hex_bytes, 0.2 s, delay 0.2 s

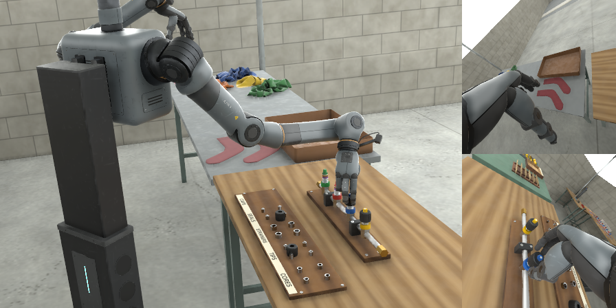R 315 735 1613, -1 100 0, -31 -1 -95, 39, tips 17 19 124, 26 74 125, 6 74 125, -13 41 66. L -217 310 2186, 0 100 0, -61 0 -79, 96, tips 17 13 122, 29 -106 123, 6 -107 125, -18 -107 121. Base. Camera 841, -2 34 94, 100 7 0

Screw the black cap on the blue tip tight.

7F87F47FE7FF7F92D697D800800800800800800800800800800800800800800800800800800000800800800800800800800800800800800800800800800
